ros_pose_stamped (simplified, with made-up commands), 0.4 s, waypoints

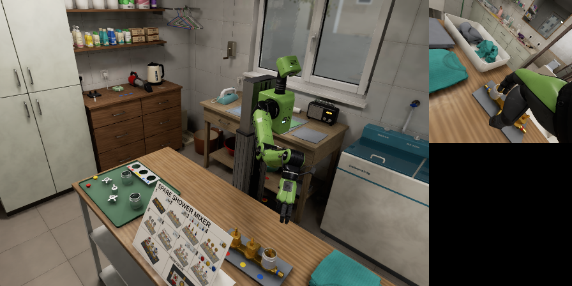R 605 -593 1020, 0 0 -100, 49 -87 0, 64, tips 15 7 124, 24 86 125, 6 86 125, -10 41 66. Base. Camera 1060 -1364 1775, -67 57 -47, 63 77 3
pose: {position: {x: 0.6048, y: -0.5931, z: 1.0201}, orientation: {x: 0.967, y: 0.255, z: 0.000, w: 0.000}}
gripper: {position: 0.0637}
thumb: {thumb_x: 0.0148, thumb_y: 0.0072, thumb_z: 0.1243}
index: {index_x: 0.0239, index_y: 0.0859, index_z: 0.1254}
middle: {middle_x: 0.0065, middle_y: 0.0860, middle_z: 0.1252}
ring: {ring_x: -0.0098, ring_y: 0.0405, ring_z: 0.0662}
base: {forward: 0.0000, left: 0.0000, turn_left: 0.000}

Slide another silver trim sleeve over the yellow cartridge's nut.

pose: {position: {x: 0.6055, y: -0.5932, z: 1.0198}, orientation: {x: 0.967, y: 0.254, z: -0.001, w: 0.001}}
gripper: {position: 0.0640}
thumb: {thumb_x: 0.0149, thumb_y: 0.0071, thumb_z: 0.1243}
index: {index_x: 0.0239, index_y: 0.0861, index_z: 0.1254}
middle: {middle_x: 0.0065, middle_y: 0.0861, middle_z: 0.1252}
ring: {ring_x: -0.0098, ring_y: 0.0405, ring_z: 0.0663}
base: {forward: -0.1100, left: -0.0078, turn_left: 0.145}
